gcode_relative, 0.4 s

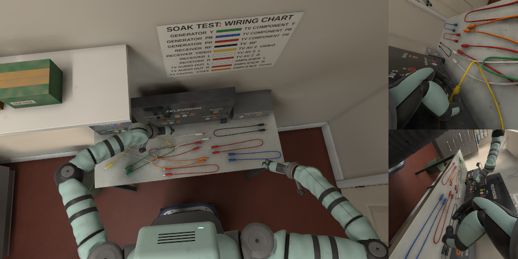R 349 -401 125, 39 -12 -91, 29 96 0, 8, tips 14 25 91, 15 54 92, 5 37 62. L 567 39 63, 37 -1 -93, 2 100 0, 2, tips 15 -28 90, 16 -48 92, 6 -37 54. Base. Camera 224 -50 1218, 28 -4 -96, -12 -99 0

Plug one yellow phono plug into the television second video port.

T1 G91 G1 X0.0 Y0.0 Z0.0 A0.0 B0.0 C0.0 S8.2
T2 G91 G1 X7.5 Y0.2 Z0.5 A0.0 B0.0 C0.0 S0.0
